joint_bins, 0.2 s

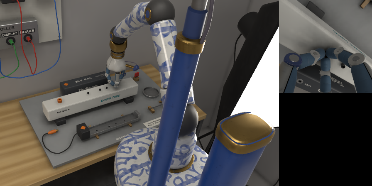R joints 7 36 5 99 -5 45 -99, 540 -28 938, 0 -1 -100, -17 99 -1, 4, tips 0 -9 146, 9 5 147, -9 5 146. Torso joints 581. Base. Camera -475 548 1797, 65 -46 -61, -50 -86 11

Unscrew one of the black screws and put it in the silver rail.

146 130 152 128 109 129 52 0 128 128 128 128 128 128 128 128 128 128 128 128 128
